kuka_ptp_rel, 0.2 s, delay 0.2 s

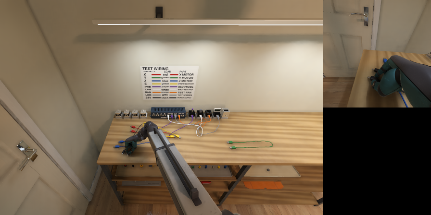R joints -3 73 137 49 -73 -54, 622 187 870, -39 32 -87, 63 78 1, 0, tips 16 40 121, 16 64 122, 6 34 81, -8 30 73, -16 31 63. Torso joints 714. Base. Camera 36 146 1704, 74 -23 -64, -30 -95 0

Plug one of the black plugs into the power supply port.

PTP_REL {A1 -0.02, A2 1.27, A3 -3.7, A4 -0.27, A5 -0.83, A6 1.00}
SET_middle({middle_x 0.0, middle_y -0.4, middle_z -2.3})
SET_ring({ring_x 0.1, ring_y -0.6, ring_z -2.1})
